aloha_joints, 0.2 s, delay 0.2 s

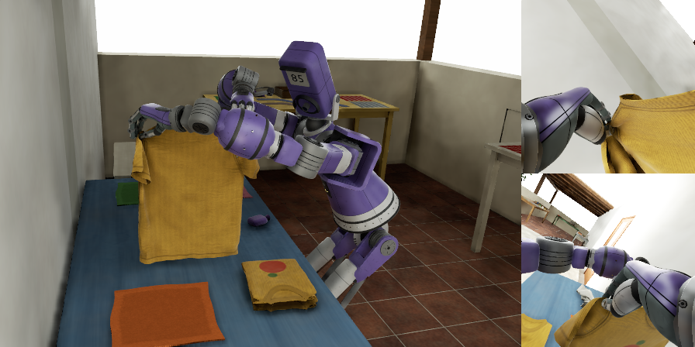R joints 138 4 -66 90 84 -55 25, 426 248 1236, 14 43 -89, 28 85 45, 0, tips 16 45 122, 19 57 126, 4 53 125, -13 50 122. L joints 139 48 -85 55 136 -48 -43, 709 249 1236, 49 -43 -76, -57 50 -65, 0, tips 16 -46 121, 21 -60 125, 4 -57 125, -12 -53 122. Torso joints 370. Base. Camera 746 1500 1560, -27 -91 -32, -96 27 5
[2.429, 0.830, -1.484, 0.963, 2.367, -0.832, -0.749, 0.00, 0.016, -0.046, 0.121, 0.021, -0.060, 0.125, 0.004, -0.057, 0.125, -0.012, -0.053, 0.122, 2.403, 0.072, -1.145, 1.573, 1.473, -0.957, 0.430, 0.00, 0.016, 0.045, 0.122, 0.019, 0.057, 0.126, 0.004, 0.053, 0.125, -0.013, 0.050, 0.122, 0.370, 0.000, 0.000, 0.000]

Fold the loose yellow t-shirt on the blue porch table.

[2.435, 0.821, -1.458, 0.901, 2.377, -0.867, -0.776, 0.00, 0.019, -0.064, 0.112, 0.020, -0.043, 0.119, 0.005, -0.050, 0.121, -0.012, -0.053, 0.122, 2.421, 0.029, -1.136, 1.512, 1.474, -0.947, 0.419, 0.00, 0.018, 0.065, 0.112, 0.020, 0.039, 0.119, 0.005, 0.047, 0.122, -0.013, 0.050, 0.122, 0.370, 0.000, 0.000, 0.000]
